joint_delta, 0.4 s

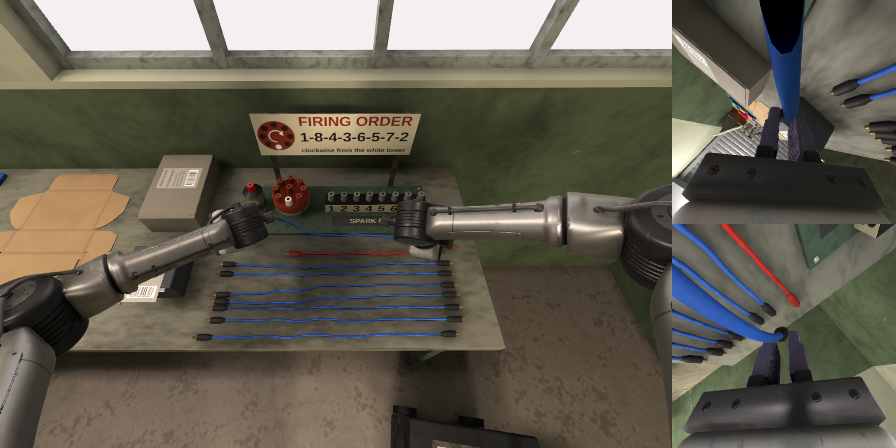R joints 92 28 -124 96 66 -85 7, 548 -239 110, 19 -53 -83, 89 -26 37, 14. L joints 64 36 -85 92 31 -105 -12, 576 289 104, 28 64 -71, -84 -19 -50, 14. Torso joints 395. Base. Head 0 58. Camera 229 0 710, 53 0 -85, 0 -100 0

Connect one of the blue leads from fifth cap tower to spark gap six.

R506566539556419606645486 L469546574620454587659486 T499 B500500500
